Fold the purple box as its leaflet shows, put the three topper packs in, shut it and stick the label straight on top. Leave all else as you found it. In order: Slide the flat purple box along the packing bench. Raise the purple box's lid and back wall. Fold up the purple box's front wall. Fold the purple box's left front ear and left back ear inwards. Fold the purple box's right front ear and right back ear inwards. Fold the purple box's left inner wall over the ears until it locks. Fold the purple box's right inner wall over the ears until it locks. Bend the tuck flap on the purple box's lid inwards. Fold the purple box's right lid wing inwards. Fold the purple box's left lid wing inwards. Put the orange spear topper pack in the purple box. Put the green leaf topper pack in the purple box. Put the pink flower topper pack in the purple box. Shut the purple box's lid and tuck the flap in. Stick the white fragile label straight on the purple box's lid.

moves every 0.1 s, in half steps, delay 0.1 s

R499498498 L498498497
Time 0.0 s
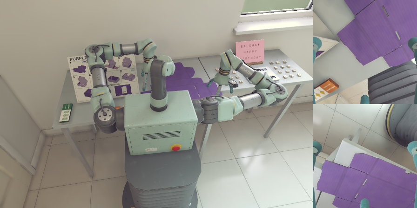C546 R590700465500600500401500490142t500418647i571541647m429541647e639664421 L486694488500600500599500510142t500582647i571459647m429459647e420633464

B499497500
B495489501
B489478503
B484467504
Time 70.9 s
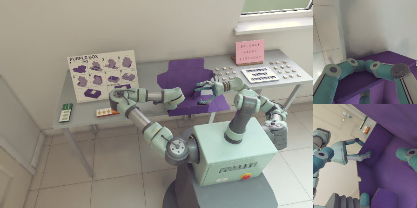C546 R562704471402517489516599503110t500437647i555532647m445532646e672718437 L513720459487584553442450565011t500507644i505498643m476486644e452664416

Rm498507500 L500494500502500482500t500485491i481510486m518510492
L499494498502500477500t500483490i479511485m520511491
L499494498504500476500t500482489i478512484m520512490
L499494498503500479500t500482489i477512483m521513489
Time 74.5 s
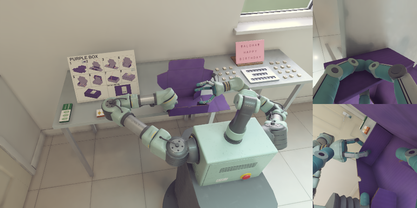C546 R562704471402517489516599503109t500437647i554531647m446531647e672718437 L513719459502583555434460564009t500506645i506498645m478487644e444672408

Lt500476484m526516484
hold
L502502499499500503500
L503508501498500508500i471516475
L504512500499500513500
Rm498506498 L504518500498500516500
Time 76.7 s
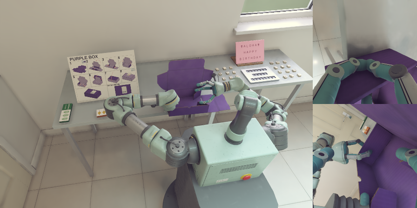C546 R562704470402517489516599503110t500437647i554532647m445531647e672718437 L513721458501583556435458563009t500508646i505501644m477491643e445674408

Li471513476
hold
hold
Rm499507499 L500520500494498506500
Ri503509499 L501522502494498513500
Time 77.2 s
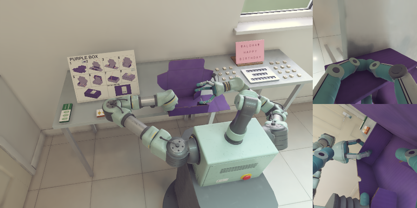C546 R562704470402517489516599503109t500437647i554531646m445531647e672718437 L513721459502583556435458563009t500508646i505501644m477491643e445674408

Rm500507499 L503522501493498519500
L503522501494500520500
L503524501493500522500
Rm499506499 L503524501493500519500
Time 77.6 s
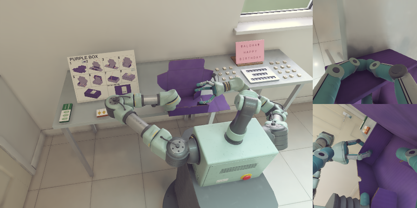C546 R562704470402516489516599503110t500437647i555532647m446532647e672718437 L514721458494583556439453563009t500508646i505501644m476492642e449670413

L501524502494498509500
L498522501496498498500
Ri501508499 L496522500497498488500
L496520500497500485500
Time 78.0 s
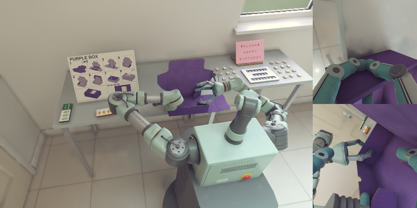C546 R562704470402516489516599503110t500437647i555532647m446532647e672718437 L514721458492583556440451563010t500508646i505501644m476492643e449670413

L496520500496500483500
L496518500496500483500
L497518499497500488500
Le495510492
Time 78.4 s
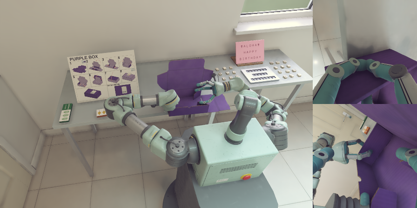C546 R562704470402517489516599503110t500437647i555532647m446531647e672718437 L513722459500583556435458563009t500508646i505500644m476491643e445674409

hold
hold
Ri501508499
L500516500497500502500t500480488i477510483m521509491
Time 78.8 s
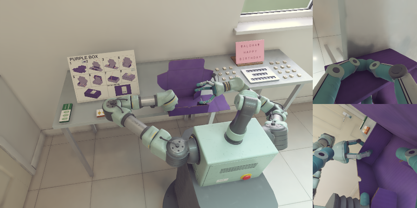C546 R562704470402517489516599503110t500437647i555532647m446531647e672718437 L513722459502583556435458563009t500508646i505501644m476491643e445673408

L503506501494504513500t500493496i492504495m508503497
Ri501507498 L507496500495506525500t500501500i501500500m499500500
L508498502492502529500t500502500i502499500m498499500
L511504502495496525500t500503500i502498500m498498501
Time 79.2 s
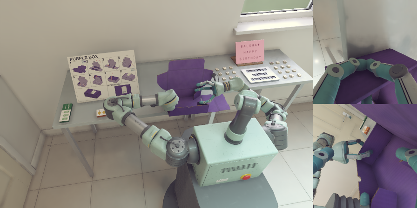C546 R562704471402517489516599503109t500437647i554530647m446531647e672718437 L514721459494584554440453565014t500511647i507500645m475491643e449669413

L511510502497492521500t500503499i502498499m497497500
Ri503509499 L513512501498490518500t500518499i517488501m488490502
Lt500522499i521483501m488489503
Ri502509499 Lt500521499i522482501m490490503
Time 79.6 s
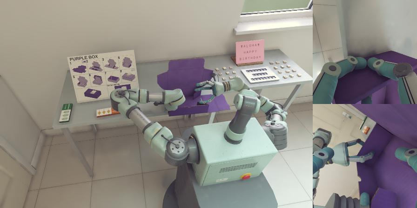C546 R562704471402517489516599503109t500437647i554531646m446531647e672718437 L515723459484583553442449564032t500521646i515495645m468486644e456665420

Lt500514498i514487500m494492501
Ri502510499 Lt500495499i494502499m506501500
Rm498507499 Lt500487499i485509498m511505498
Lm511506499
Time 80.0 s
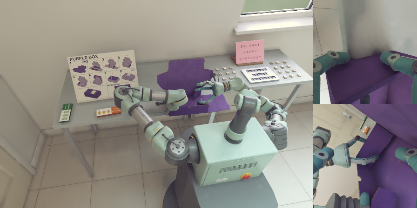C546 R562704471402516489516599503109t500437647i555531647m446531647e672718437 L515723459482583552443448563057t500533645i528483645m462478646e457665420

Ri502510498
L498500497t500496500i494503499m506503499
L498502497t500495499i493503498m507504498
Rm498507498 Lt500494499i492503498m508504498
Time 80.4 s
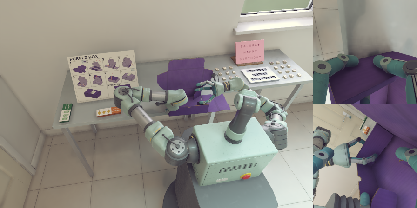C546 R562704471402516489516599503109t500437647i555531647m446531647e672718437 L515723459482583552443448563037t500524645i518491645m469482646e457665420

L499500498t500494498i491504497m509505498
Ri502511498m497507498 Lt500495499i493503498
Rm497507499 Lt500498500i496501499m503502500
Ri501511498 Lt500500501i498499501m500500501
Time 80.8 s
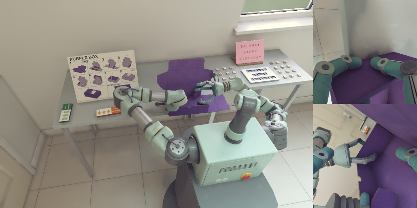C546 R562704471402516489516599503109t500437647i555531647m446531646e672718437 L515724459482584552443448563026t500519644i514494644m474486645e456665420

Rm497507499 Li499498501m499499501
Lt500496499i494502498m505502499
Lt500492497i489505494m511506496
Lt500491497i488505494
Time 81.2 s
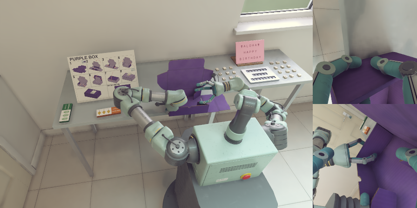C546 R562704471402516489516599503110t500437647i555531646m445531646e672718437 L515724459482583552443448563027t500519645i514494645m474485645e456665420

Lm510506496
Ri501511499 Lt500492497i489503496m511506496
L502498499t500491496i489503495m512507495
Lt500491496i488504494m514508495
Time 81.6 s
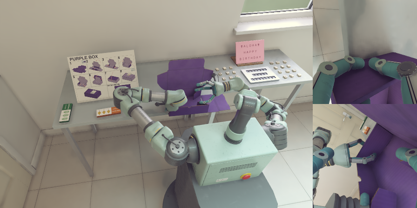C546 R562704471402516489516599503110t500437647i555532647m445532646e672718437 L514724459482583552442448563021t500515644i511498643m475486645e456665420

Lt500490495i487504493m515509494
L502498499502500499500t500489495i486504493m516509494
Rm498507499 L503494501502500492500t500489495i486504492m517510493
L504492502502500484500t500488494i485504492m518511492
